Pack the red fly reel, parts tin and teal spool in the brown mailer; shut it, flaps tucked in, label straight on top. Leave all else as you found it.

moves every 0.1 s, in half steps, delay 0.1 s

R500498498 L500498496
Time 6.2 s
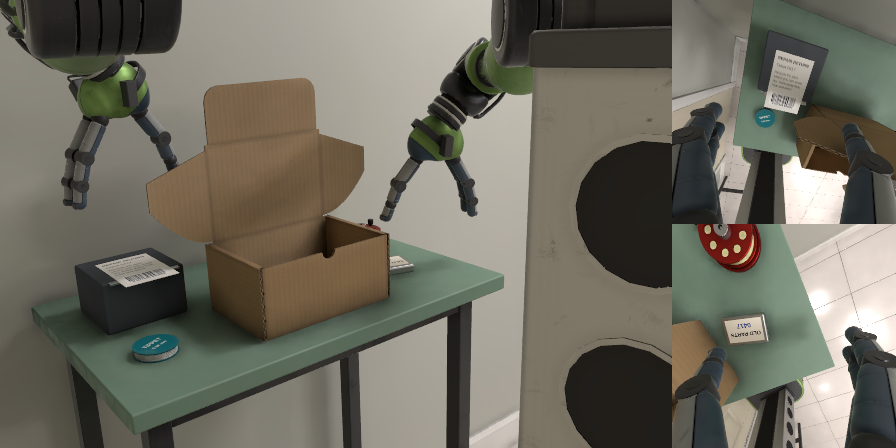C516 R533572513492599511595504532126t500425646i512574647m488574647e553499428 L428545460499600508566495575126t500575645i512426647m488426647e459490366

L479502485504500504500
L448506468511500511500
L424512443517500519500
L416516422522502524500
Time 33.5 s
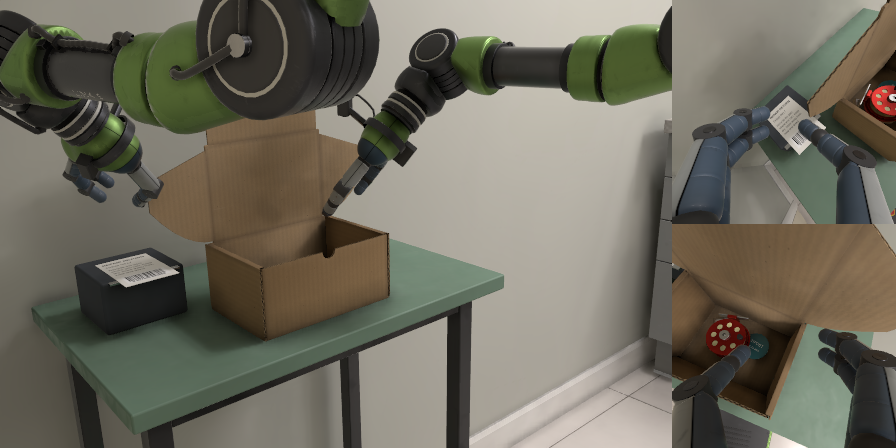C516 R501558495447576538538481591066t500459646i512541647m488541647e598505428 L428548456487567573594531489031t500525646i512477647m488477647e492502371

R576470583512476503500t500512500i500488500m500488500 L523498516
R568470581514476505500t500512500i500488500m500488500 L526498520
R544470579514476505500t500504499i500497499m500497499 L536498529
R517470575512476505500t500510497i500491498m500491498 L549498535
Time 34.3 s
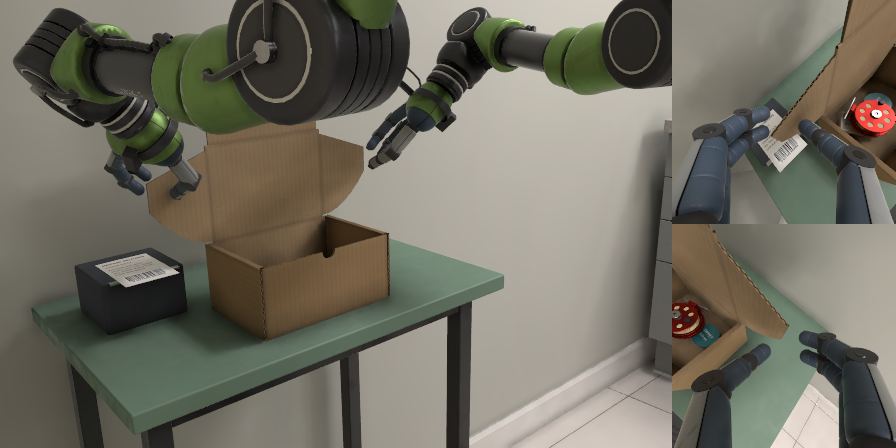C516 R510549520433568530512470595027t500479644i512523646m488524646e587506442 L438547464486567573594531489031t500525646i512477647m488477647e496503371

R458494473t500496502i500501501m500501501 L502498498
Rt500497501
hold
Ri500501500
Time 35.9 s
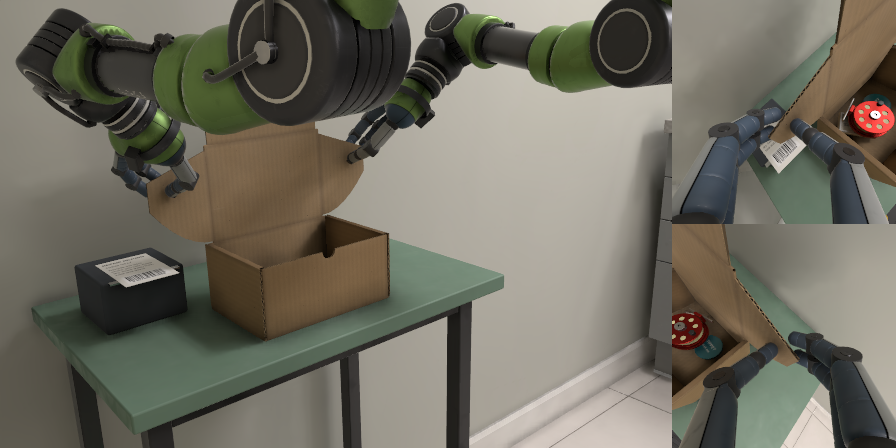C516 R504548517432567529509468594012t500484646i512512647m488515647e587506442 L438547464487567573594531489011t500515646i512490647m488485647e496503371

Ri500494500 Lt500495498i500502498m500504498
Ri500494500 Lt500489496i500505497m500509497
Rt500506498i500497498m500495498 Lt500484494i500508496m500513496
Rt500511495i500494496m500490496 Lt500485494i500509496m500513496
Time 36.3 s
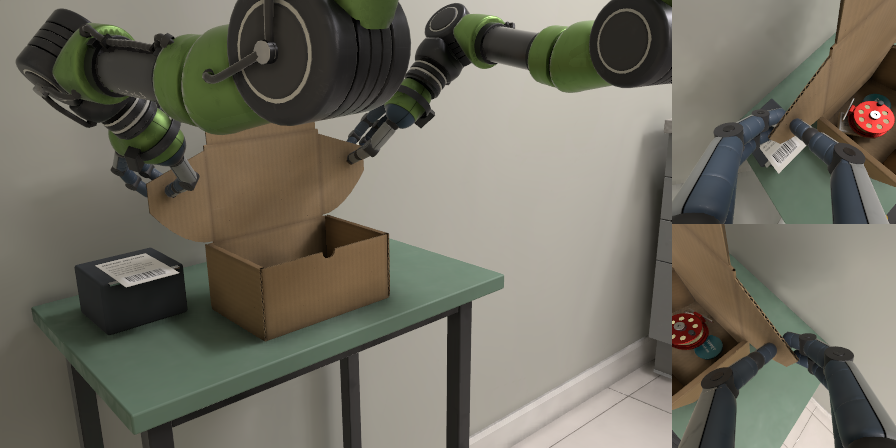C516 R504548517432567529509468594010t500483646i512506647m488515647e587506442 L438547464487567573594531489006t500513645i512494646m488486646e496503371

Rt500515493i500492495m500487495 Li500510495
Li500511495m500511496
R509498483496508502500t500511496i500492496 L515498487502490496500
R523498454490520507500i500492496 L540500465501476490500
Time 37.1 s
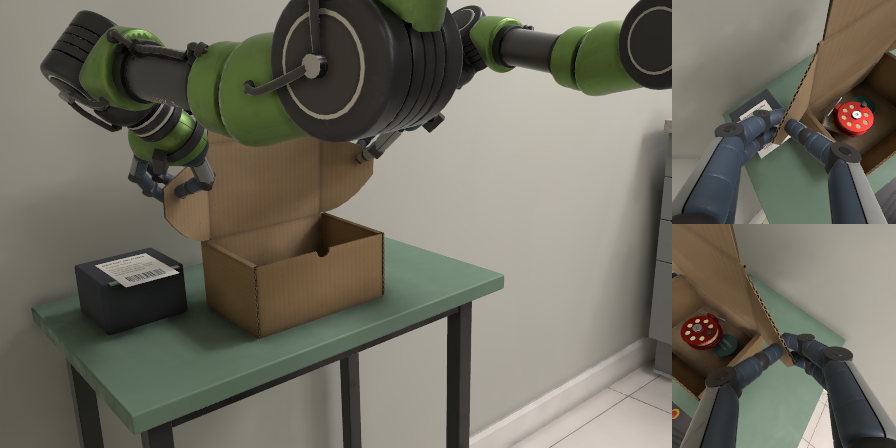C516 R508548507435567536528477593000t500491643i512505645m488510645e595506428 L447547457478568570597523508000t500509644i512495645m488491646e510506361

R486498439482546507500i500489495m500492497 L562500502505454482500i500512494m500507497
R478500441482546507500 L563500510505454482500
R472498444485544509500 L561500516505454482500i500513494m500504499
R470498446485544511500i500487494m500496499 L562498520507454483500
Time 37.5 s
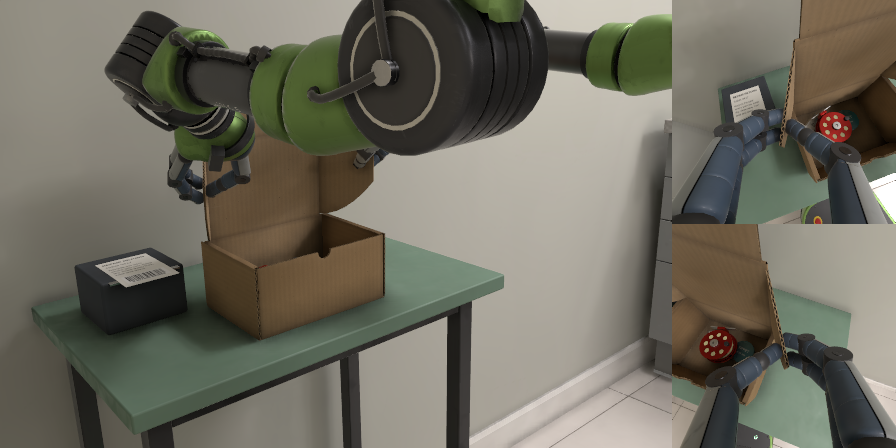C516 R505548497444570545553488584000t500490643i512505646m488506644e604504422 L456548458467570564593512535000t500509644i512494646m488494644e519506352

R468500452489542513500 L558502524509456487500i500515493m500502500
R469506456493540517500t500509496i500486493m500499500 L552506524513458489500
R477514460504528522500 L545514515518466497500
R493524462518510525500 L540524499525480506500i500514494m500500499
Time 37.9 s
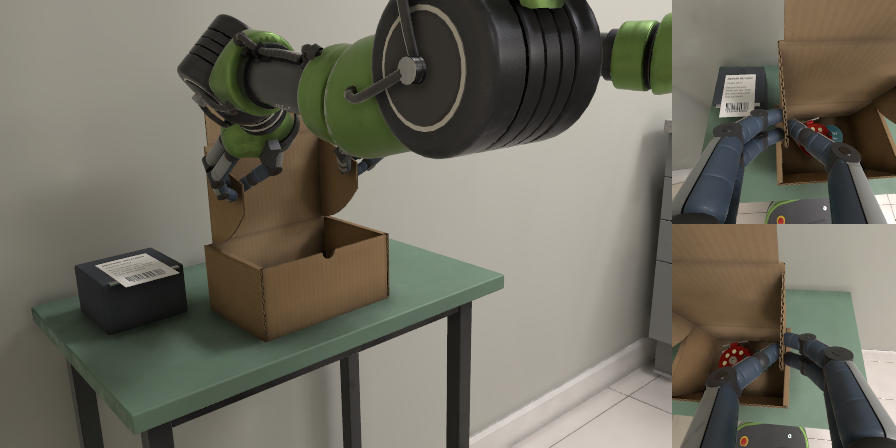C516 R500548490452569554573498568000t500490644i512506646m488505644e612502423 L465548461456570557581503558000t500509644i512492646m488495645e522506346

R510532465530494526500 L535532483529494516500i500513494
R522540468536486527500t500509496i500487494m500496498 L530540474530500522500
R526544474540484525500 L524544470528502524500t500491496m500505498
R529548480540484523500 L518548471526502524500i500516493
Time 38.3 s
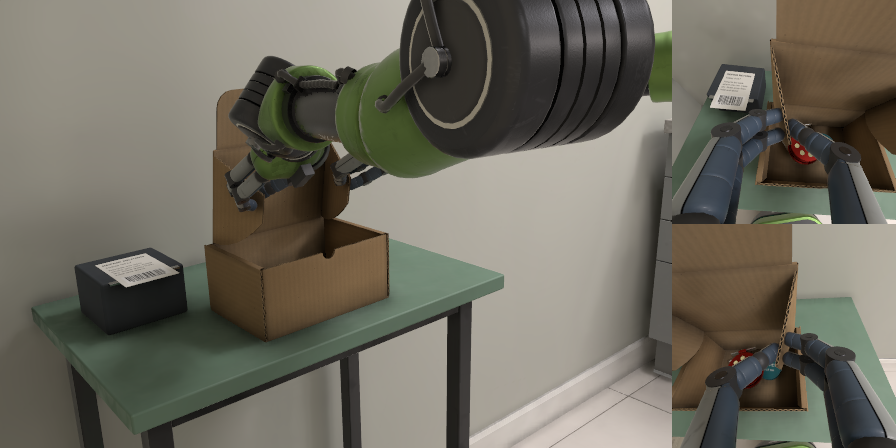C516 R501553484441551562572499569000t500489644i512508646m488504643e619500422 L470553460448556565577499563000t500509644i512491646m488494644e525504337

R529552484539486519500 L512552469526502522500i500518492
R531554490539486519500 L506556468526502522500
R530550496539488517500 L498552470524500522500
R522534500529492514500i500484493 L494536478
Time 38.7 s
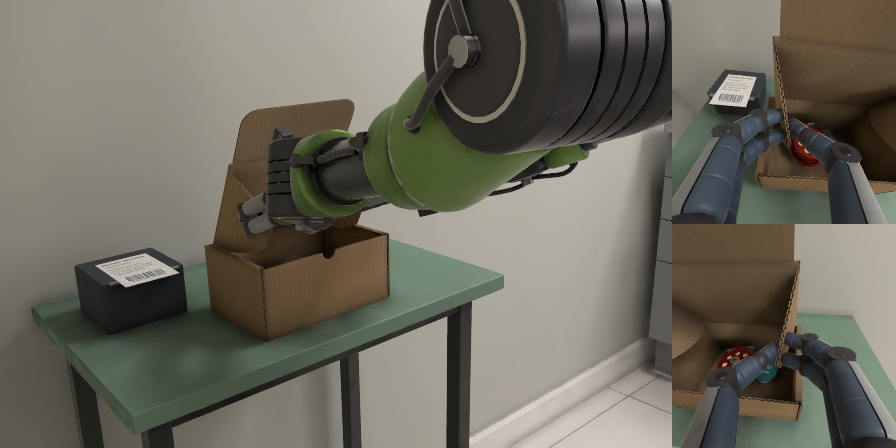C516 R506561482431529566567491574000t500489644i512508646m488503643e619499420 L472561455442538572578499563000t500510645i512493645m488496643e527503334

L495518490509500509500t500489495i500514493
hold
hold
L500500502500500500500
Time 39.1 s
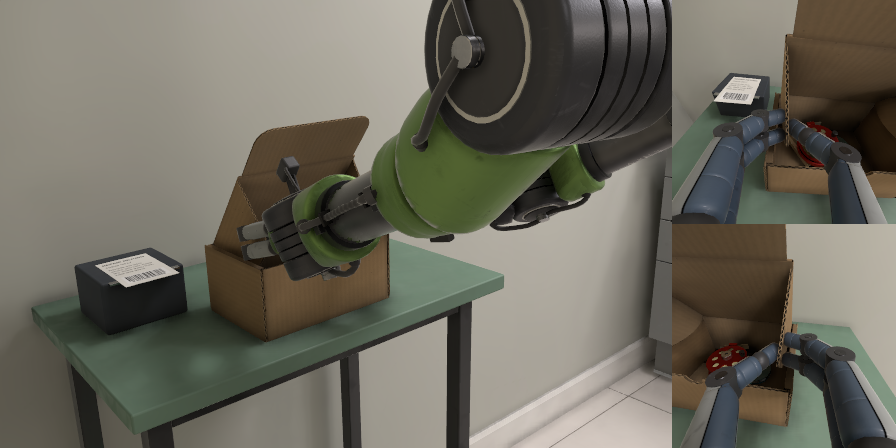C516 R508564482429520567566488574000t500489644i512507646m488503643e617500420 L471564452440531574578500563000t500510645i512494645m488496644e527503335

hold
Rt500509496i500488495 Lt500491496i500511495
Rt500508497i500489496 L500500500t500496498i500505498m500502499
R502498498500498500500t500507498m500499500 L498500498t500501500i500499500m500499500
Ri500488495 Lt500502500i500498500m500498500
Rt500506497i500487494 Lt500503500i500497500m500497500
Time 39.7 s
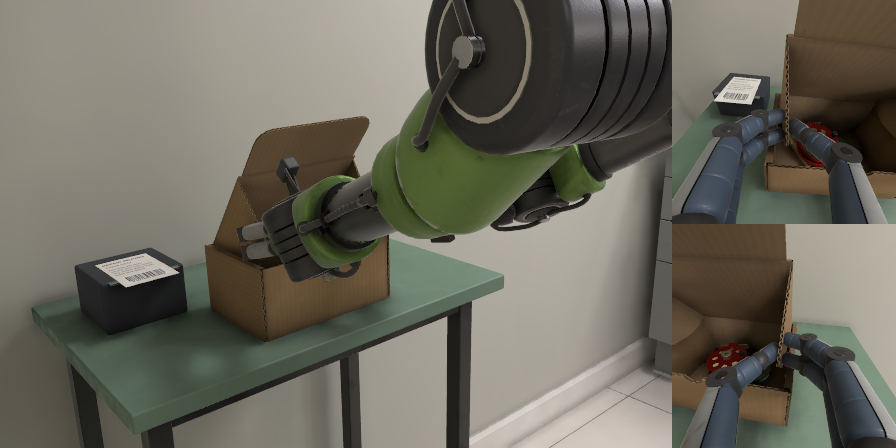C516 R508564482428520567566488574000t500489645i512507646m488504643e617500419 L471564452440531574577500563001t500512645i512493645m488494644e527503335

L505474492494506498500t500504500i500496500m500496500
R500500500t500506497i500488495 L515438479486514497500t500510500i500488500m500488501
L522406468478520496500t500517501i500480501m500476502
L525392462471520494500t500519500i500475500m500470501
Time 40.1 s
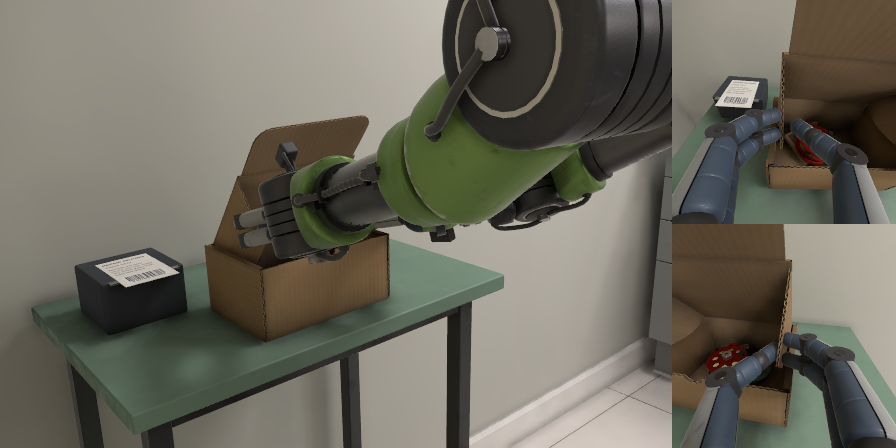C516 R508564482428520567566488574000t500488644i512506646m488503643e617500419 L473556450446536576582502558021t500521645i512482646m488483645e531501331

L525386464466518494500i500482501m500477501
L526384472464518495500t500508500i500491500m500491500
L527384486462516495500m500500501
L526386502462516495500
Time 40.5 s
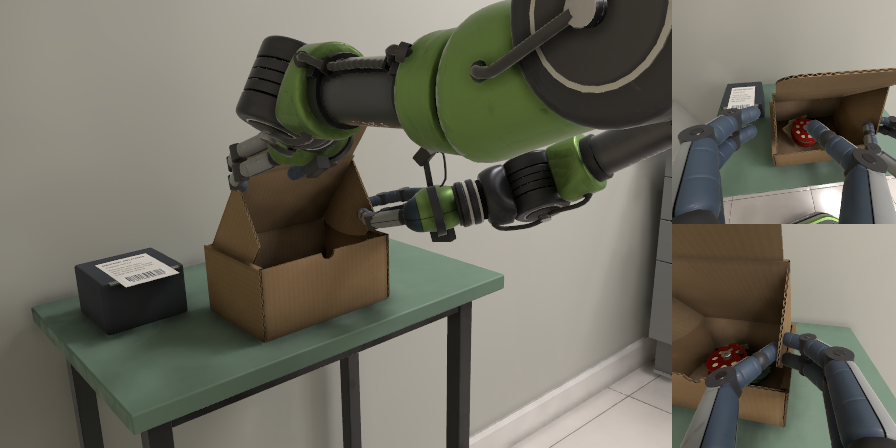C516 R508564482428520567566488574000t500488644i512506646m488503643e617500419 L478536445455553572588510547053t500535645i512466646m488463646e536499326

L520396527460514497500m500503500
L512412551460512497500m500502500
L505438574460510499500
L500464588460508499500
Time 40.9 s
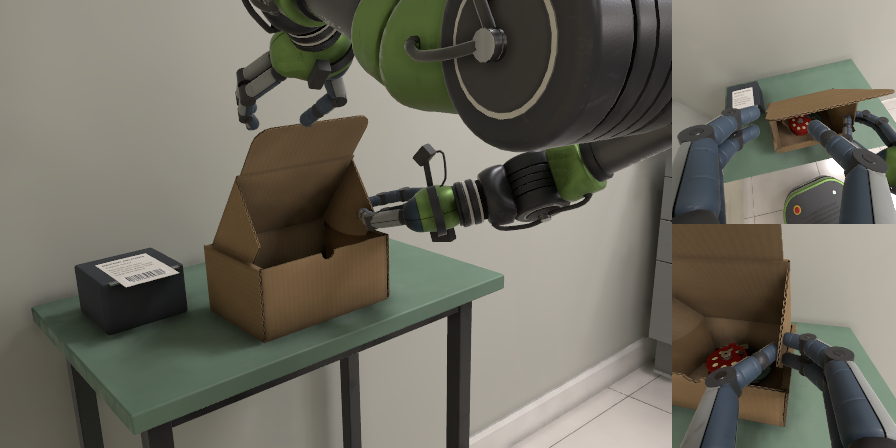C516 R508564482428520567566488574000t500488644i512506646m488503643e617500419 L481522450461567563591517538052t500535645i512466646m488466646e529502333

L498490588460506499500
L502512580464506501500
L515538543474510508500
L536564495489516519500
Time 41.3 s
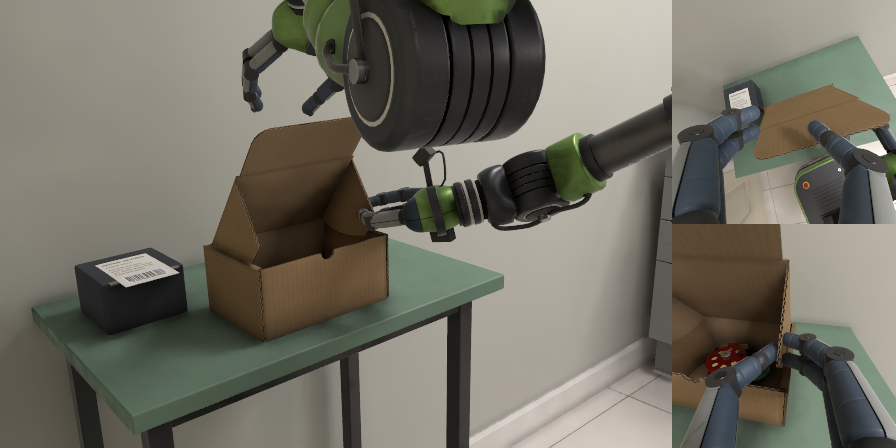C516 R508564482428520567566488574000t500488644i512506646m488503643e617500419 L481523465463580547592526529052t500535645i512466646m488466646e514506359

L544572467498524528500
Rt500506498i500490496m500498499 L536564465500530534500
L523550480498532534500
L514542495492534533500
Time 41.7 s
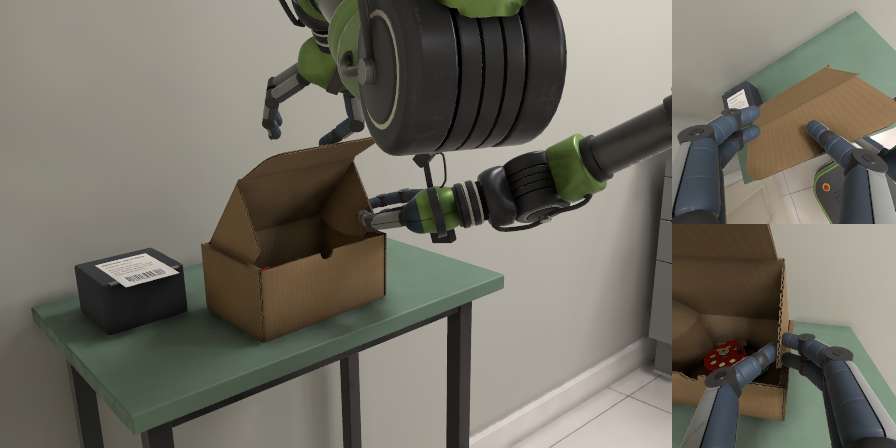C516 R508565482428520567566488575000t500487645i512504645m488503643e617500419 L487533461457574552589543514050t500533645i512466646m488466646e517506349

Rt500508497m500498499 L508536505488534531500
L507534510484534531500t500504501
L505530512484534531500t500505501
L505528512482534531500
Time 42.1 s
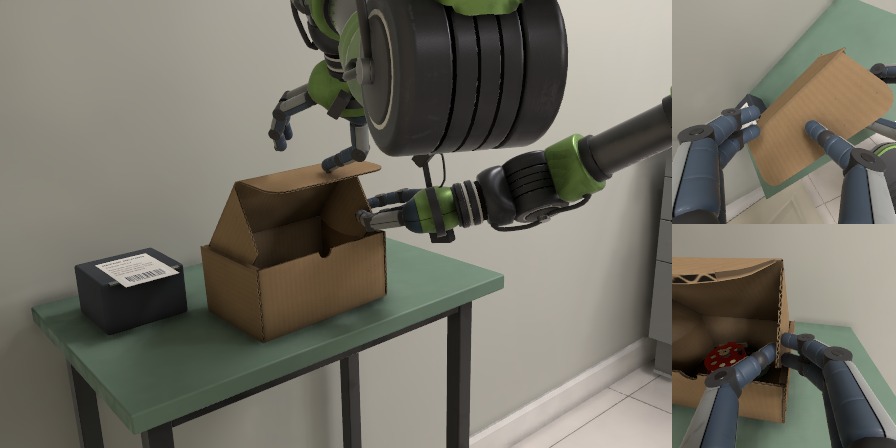C516 R508565482428520567566488575000t500487645i512504645m488503643e617500419 L488538463454569556581558494049t500532645i512466646m488466646e517506350

L505524512482532529500t500506501
L503522514480532530500
L501522518480532530500t500506501
L501520520480532530500t500506501
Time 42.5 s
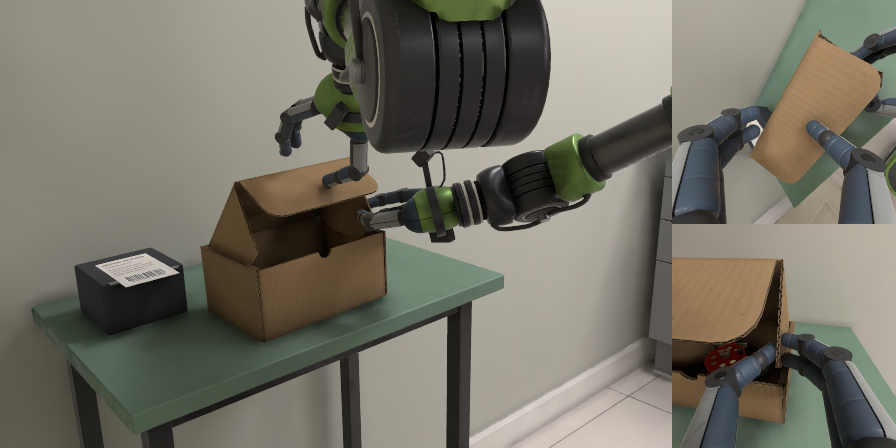C516 R508564482428520567566488574000t500487645i512504646m488503643e617500419 L489542465453567557567569473051t500534645i512466646m488466646e516506354

L501522520478532530500
L500522522478532528500
L497518520483526521500
L497510512489516513500
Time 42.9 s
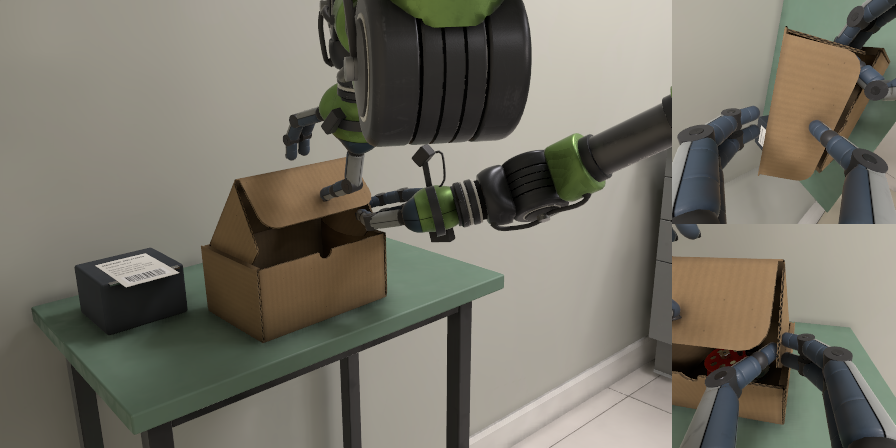C516 R508564482428520567566488574000t500488645i512505646m488503643e617500419 L489545469453567557548574453054t500537646i512466646m488466646e515506360

hold
Lt500501500
hold
Lt500499499
Rt500506498i500494498 L502498496
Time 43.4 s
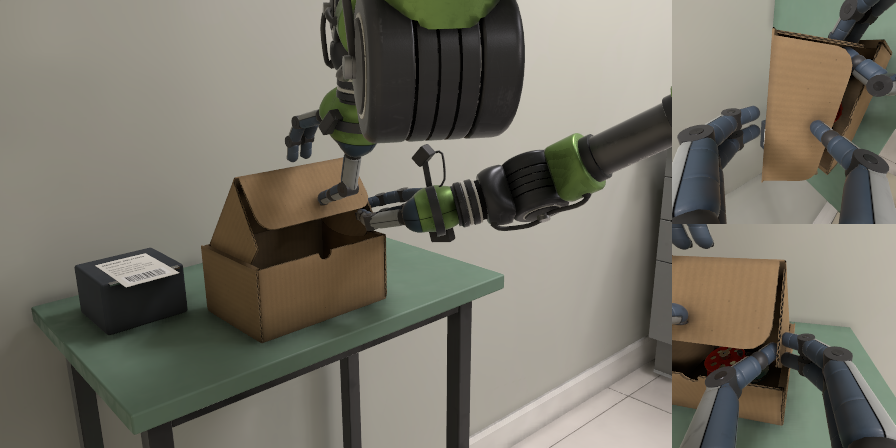C516 R508564482428520567566488574000t500488645i512505646m488503643e617500419 L488546469453567557545574450055t500538646i512466646m488466646e515506361

Rt500502500i500498500m500499500 L503492486
Rt500499500i500501500m500501500 L506488477t500498500
Rt500498500i500502500m500503500 L505488480
Rt500496499i500503499m500504500 Lt500498500
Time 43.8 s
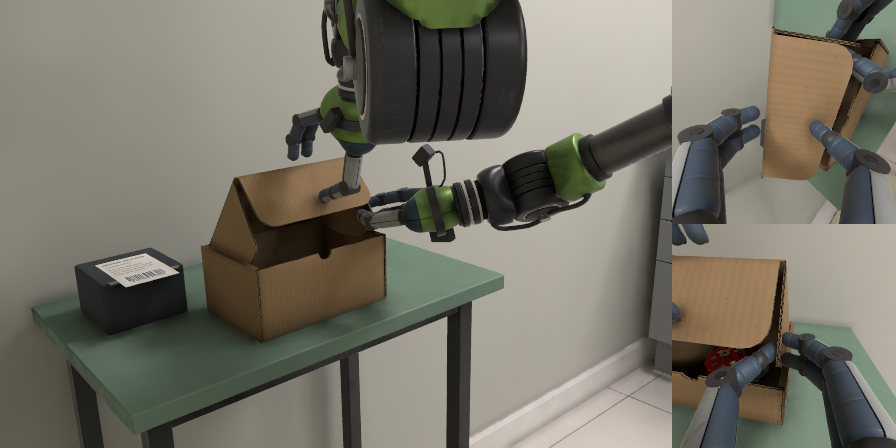C516 R508564482428520567566488575001t500486646i512506647m488503643e617500419 L489545467453567557545574450053t500536645i512466646m488466646e515506359

Rt500496499i500504499m500505500
R502500496t500497500 L500500498
R515500485t500500501i500507501m500505502
R530502470t500500501i500506501m500506503 Lt500499501
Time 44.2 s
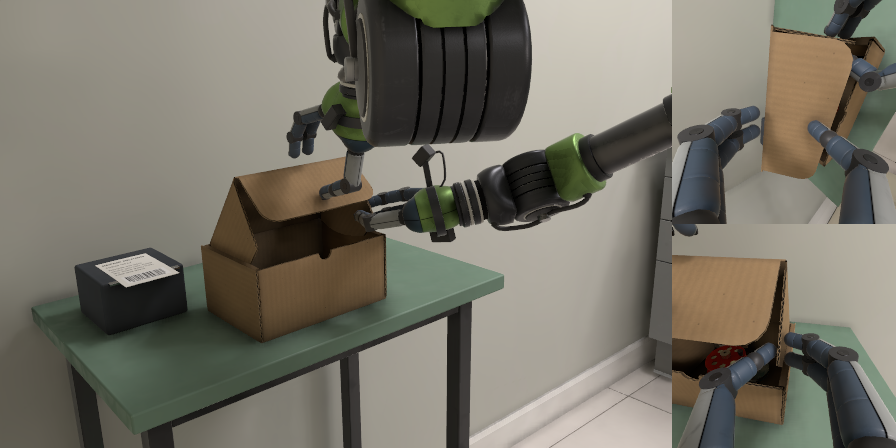C516 R508564482428520567566488575009t500483645i512510646m488508643e618500419 L489544466453567557545574450052t500535645i512466646m488466646e515506358

R545502455m500506503
R551500456500500498500i500503500m500505502 Lt500500501
R543500489491502491500
R532498530485506481500i500501500
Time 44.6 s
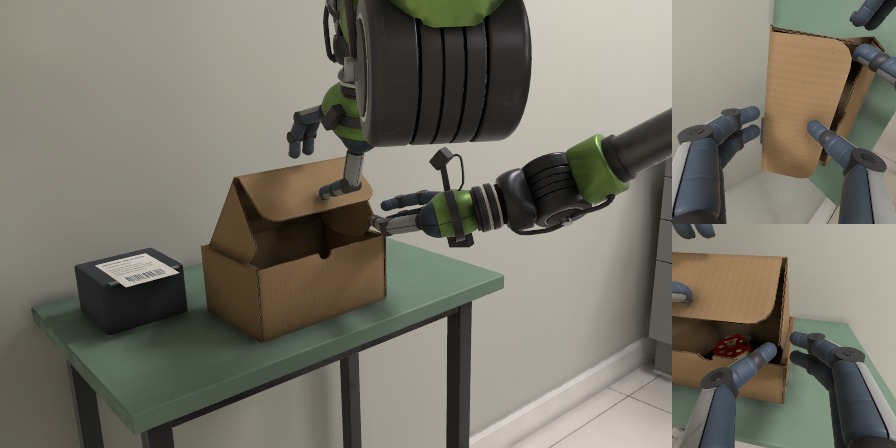C516 R515565476428521566565487575015t500483646i512515646m488514646e624496416 L490544466453567557545574450051t500534646i512466646m488466646e515506358

R515498565478508472500
R504500582473508466500m500501500
R491498593471506464500 Lt500501500
R483498595469504466500
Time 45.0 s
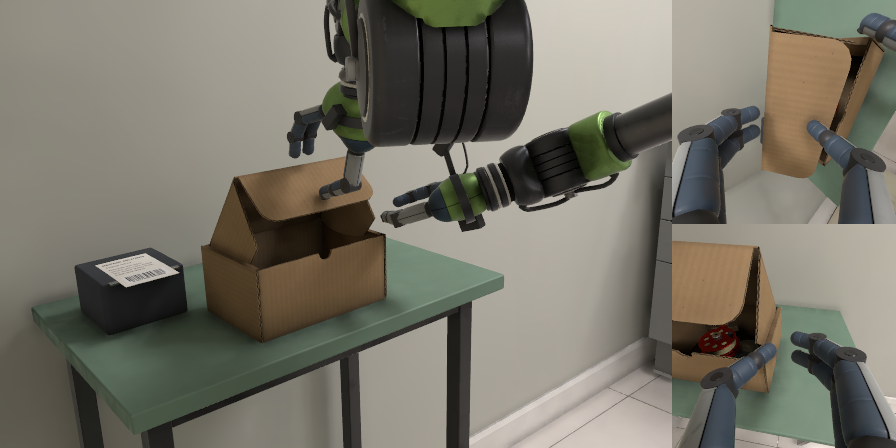C516 R517565486435539565566487574016t500483646i512516646m488515647e616498409 L489544466453567557545574450051t500534646i512466646m488466646e515506358

R475496598468502468500
R469494594466498472500
R458492591464494475500 Lt500502500
R450492588462492477500
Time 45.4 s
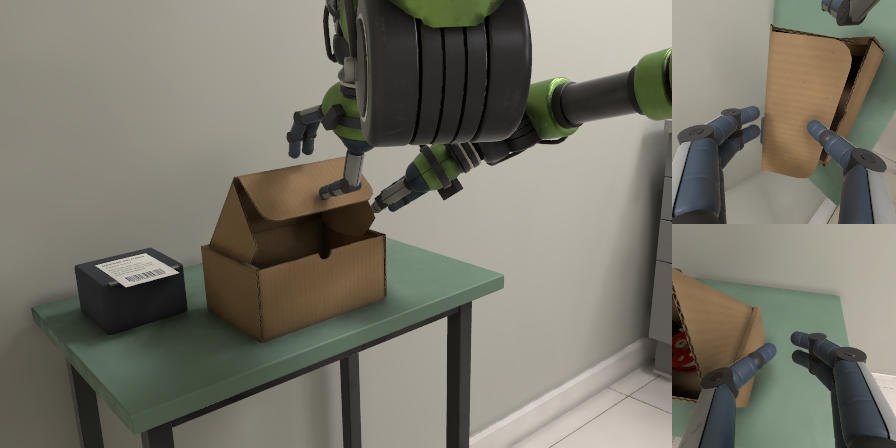C516 R513564502443561555563490577016t500483646i512516646m488516646e602504420 L489544466453567557545574450051t500534646i512466646m488466646e515506358

R441494578462490477500
R435496569462490477500
R428500551462488479500
R420504534462488479500
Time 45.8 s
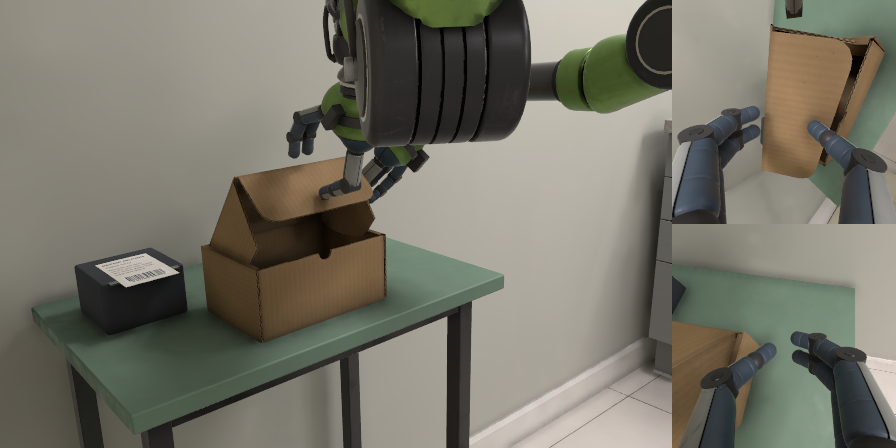C516 R503565514450578537558499581016t500483646i512516646m488516646e587506441 L489544466453567557545574450052t500535646i512466646m488466646e515506358

R415512514462488477500
R411518494462488475500
R410524476464490475500
R411530464464490475500
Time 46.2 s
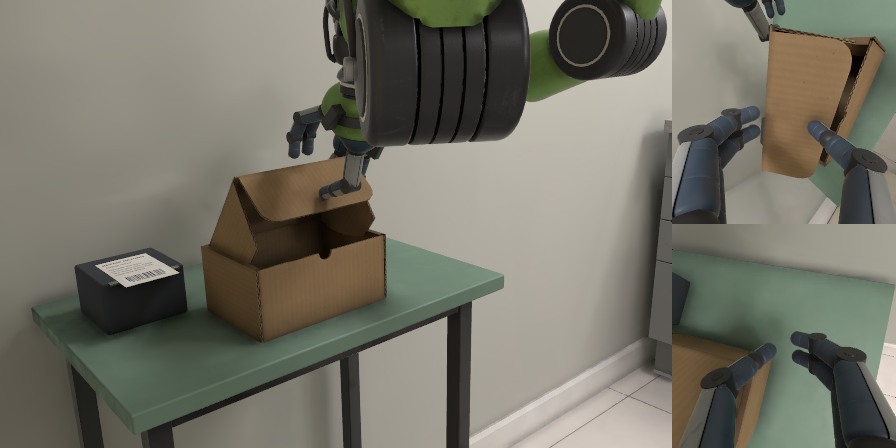C516 R488568516460591515553510584016t500483646i512516646m488516646e572503459 L489544466453567557545574450052t500535646i512466646m488466646e515506358

R418532454466490476500
R428532451468490478500
R451522461479492483500
hold
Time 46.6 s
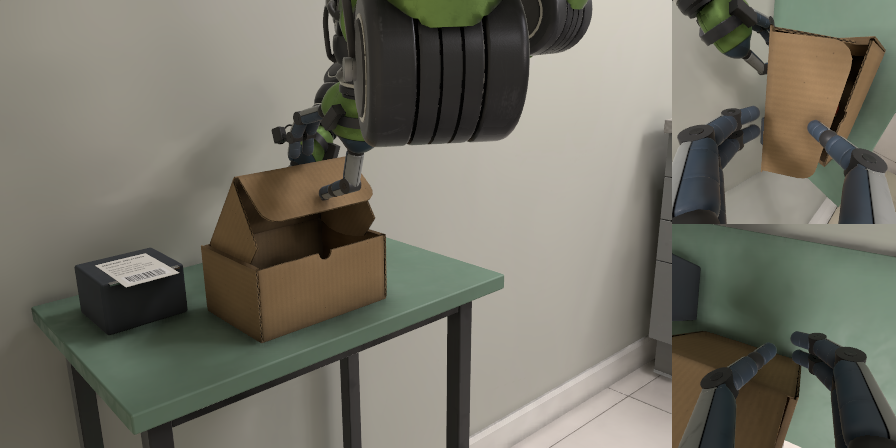C516 R475574509473596495550519584016t500483646i512516646m488516646e556495470 L489544466453567557545574450052t500535646i512466646m488466646e515506358

R493502490
hold
hold
hold
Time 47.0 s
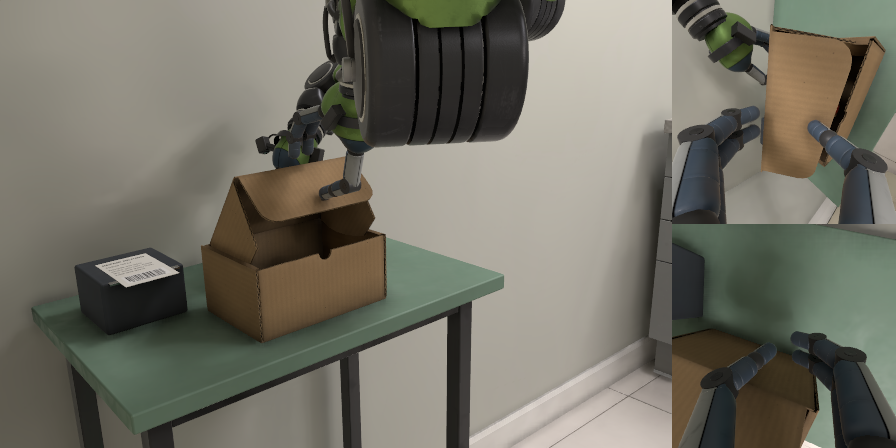C516 R473575507476597492550520585016t500483646i512516646m488516646e555494471 L489544466453567557545574450052t500535646i512466646m488466646e515506358

hold
R509502485 L494510506500502502500
R518504475 L491520513
R524504468 L489530515498502504500
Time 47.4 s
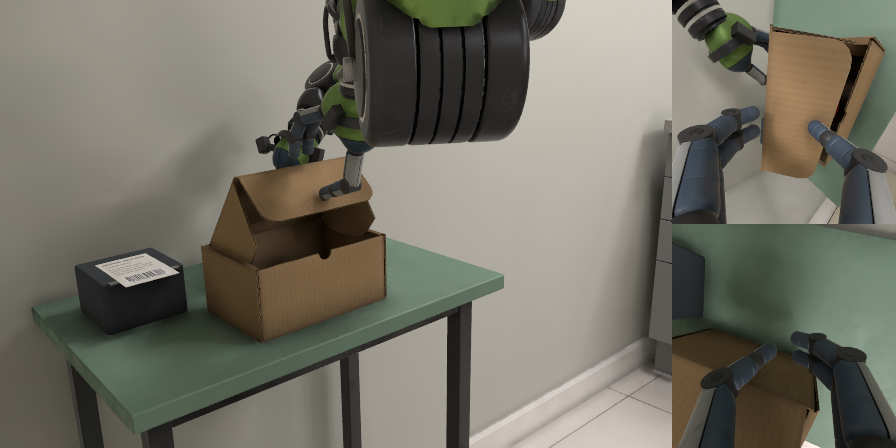C516 R474575506476597492550520585016t500483646i512516646m488516646e556495469 L489545467453567557545574450052t500535646i512466646m488466646e515506359

R522502472 L491534515496502502500
R515502481 L495540508494502498500
R507500489 L496544504492502495500t500501499
L500546500489500491500
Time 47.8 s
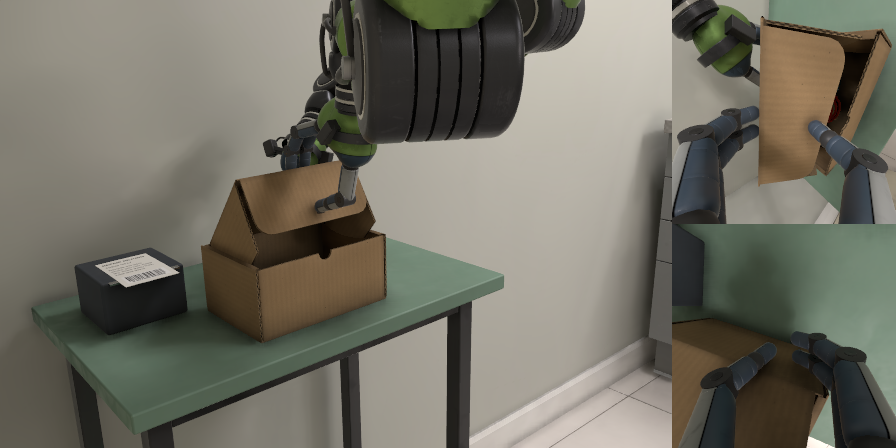C516 R477575502475597492550520585016t500483646i512516646m488516646e559497466 L488551469453569556544573447053t500536646i512465646m488466647e515506362

L502544496487500491500
R504500496500498500500 L506542494487500489500
Rt500499500 L505540492487500489500t500496500i500503500m500504499
L504528494t500494500i500504500m500505499
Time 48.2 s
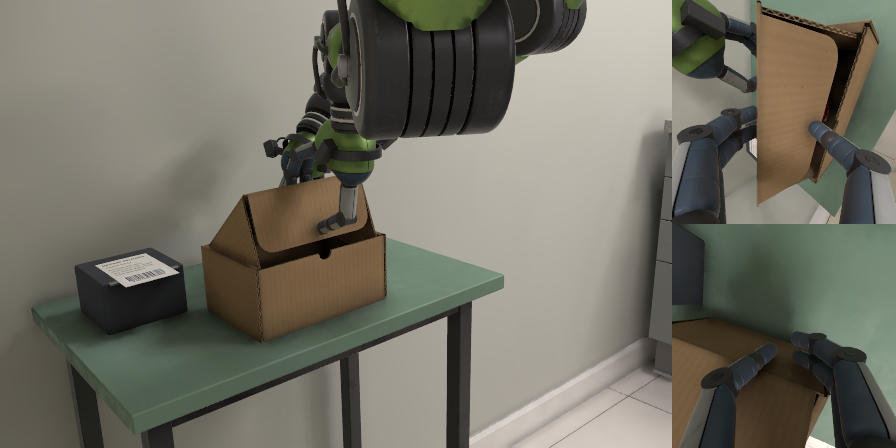C516 R477575502475597492549520585015t500483646i512516646m488516646e560497466 L488559469458575551548566442055t500537644i512465646m488465647e514506365

hold
hold
Lm500504500
hold
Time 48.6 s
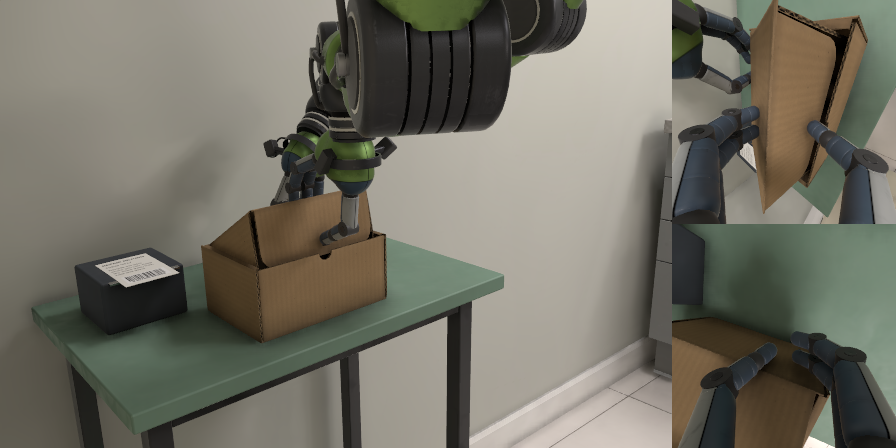C516 R477575502475597492549520585015t500483645i512516646m488516646e560497466 L488561468460577549550563441051t500534645i512466646m488466646e514506366

hold
L507502491494500496500t500498500i500502500m500502500
Rt500498500 L513504483489502491500t500501500i500499500m500499500
L517512479485502487500t500502500i500498500m500498500
L516522477483500485500
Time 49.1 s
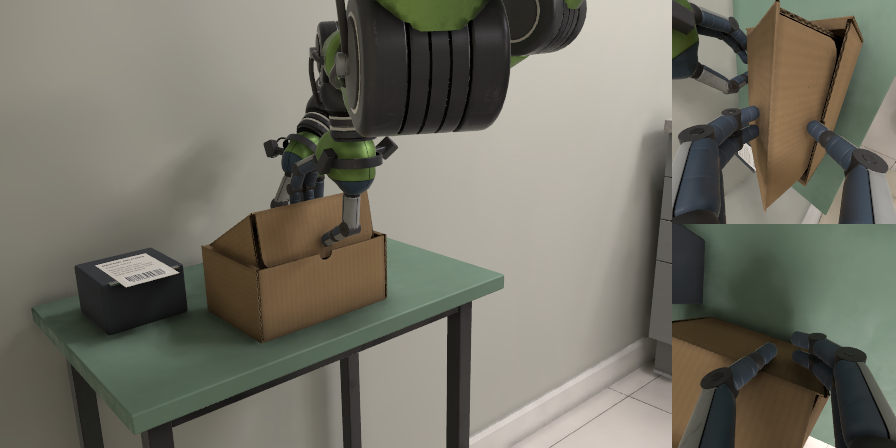C516 R477575502476597492549520585016t500483645i512516646m488516646e560498465 L490562467462580546551560438054t500535645i512464646m488464646e514506366

L517538479483500487500
Rt500501500 L513548483485500489500
L509550487489500491500i500503500m500503500
L505544492
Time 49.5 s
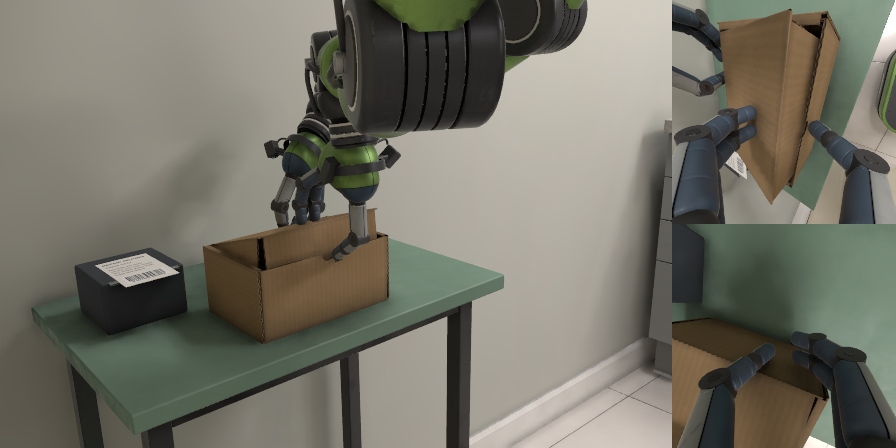C516 R477576502476597492549520585017t500482645i512516646m488516646e560498465 L492568464468587539555550433057t500536645i512462646m488462646e513505369

L504528494496500496500i500504500m500504500
L502514496
Lm500504499
Li500504499
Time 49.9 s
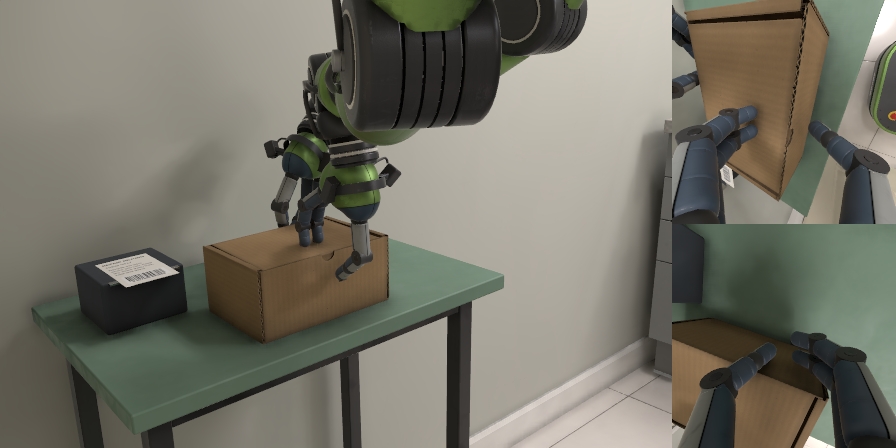C516 R477576502476597492549520585016t500483645i512516646m488516646e560498465 L492573463470588536556547432055t500536645i512463647m488464646e513505370

hold
hold
R496480504 L504484496t500492501i500508501m500508501
R493460511 L503470488t500489501i500511501m500511501
R495450512502506502500 L486466467508502505500t500488501i500511501m500511501
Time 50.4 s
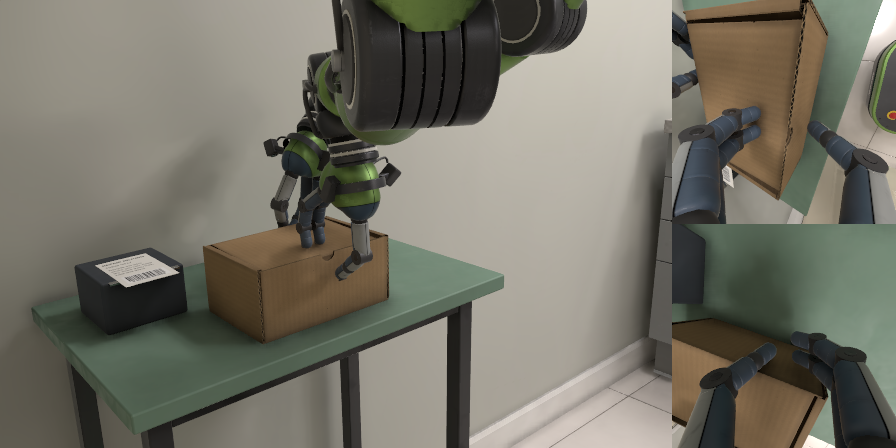C516 R477573503476597492549520585016t500483645i512516646m488516646e560497466 L493571462470588536556547432043t500530646i512470647m488471646e513505369

R501450510502510504500 L462474443517506511500t500497499i500503499m500502500
R508456503504514506500 L440484416523508514500t500489496i500509497m500509498
R516458499507516508500 L427490401529508518500t500497499i500502500m500502500
R522464492507518508500 L412498398534508522500t500489497i500508498m500508498
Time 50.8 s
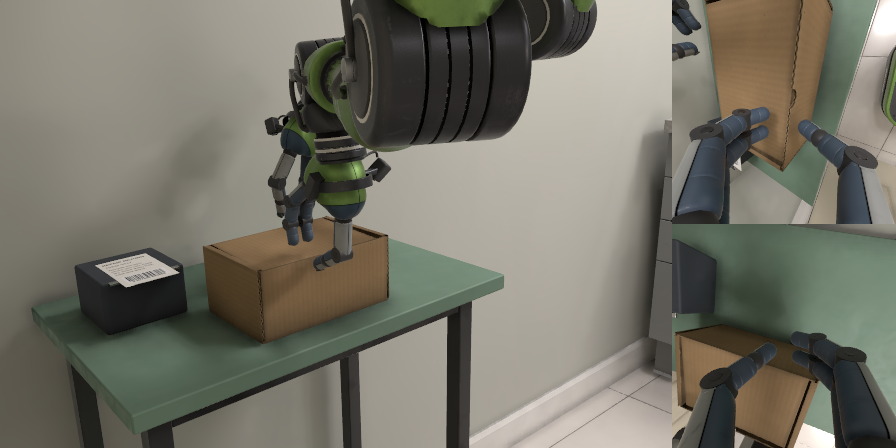C516 R477565504472596496554519582016t500483645i512516646m488516646e564500462 L484568451466581547550558436024t500520643i512479645m488479646e516506352

R527468488507518508500 L401506409536510525500t500485495i500511497m500511497
R529470486505518508500 L389514438538510527500t500500501i500501500m500501500
R533472486505518508500 L382524472540510527500t500508503i500496502m500496502
R533472486505518508500 L376534507540508529500
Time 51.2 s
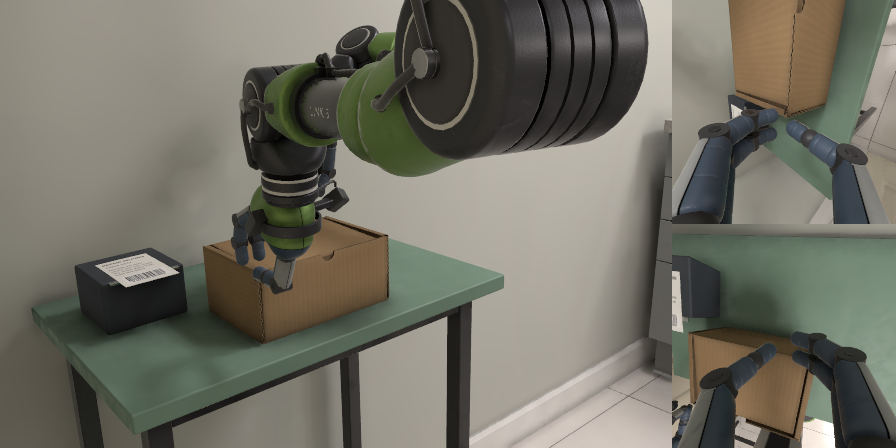C516 R482560502468595502562519576016t500483645i512516646m488516646e572503455 L466569440460564566537577448016t500516643i512483645m488483645e525504339

R533472484507518508500 L376540533538508529500
R533472484507518508500 L377542549538508529500
R531472484505518508500 L385540550534506528500
R523480488 L418526536523504518500
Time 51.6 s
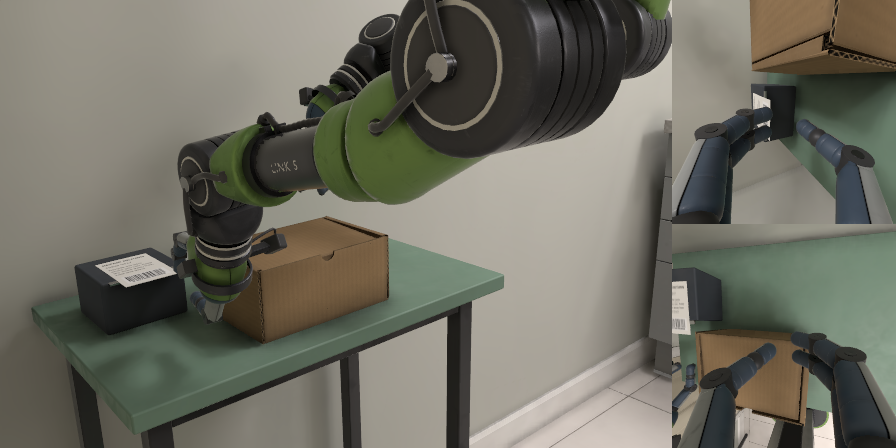C516 R487555500465593509569520570016t500483645i512516646m488516646e580506447 L446576447455541580521591465026t500522645i512479646m488479647e522506349

L455512517513502511500
R506494496502502502500
hold
hold
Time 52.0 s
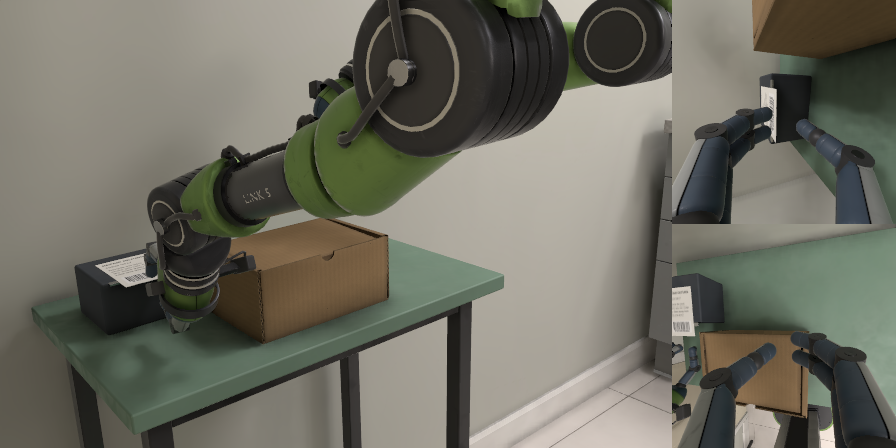C516 R489554499464593510571520568016t500483645i512516646m488516646e583506444 L440577449454534582516594470026t500522645i512479646m488479647e518506353

hold
L485500521t500496500i500504500m500505500
L471500538500498498500
R500500500 L463498547t500496500i500504500m500505500
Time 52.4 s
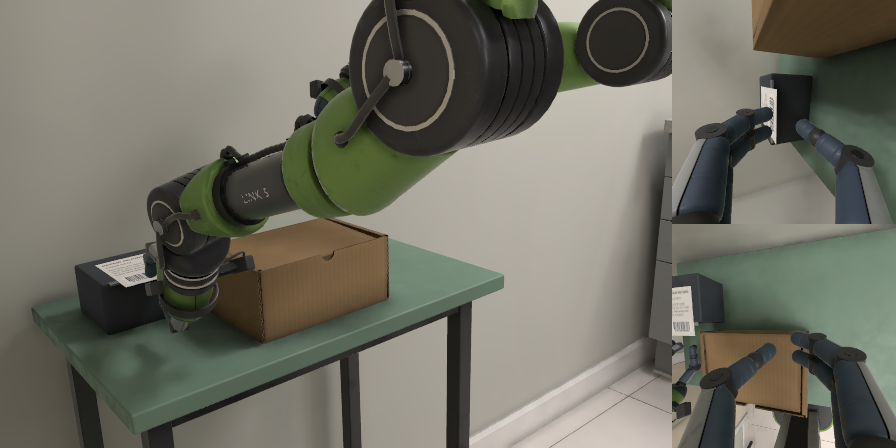C516 R489554499463592511571520568016t500483645i512516646m488516646e583506444 L438577452454534582516594470021t500520645i512481646m488482647e516506355

L469498538t500496500i500504500m500505500
L482498523500500500500t500496500i500504500m500505500
Lt500496500i500504500m500505500
L498498502t500496500i500505500m500505500
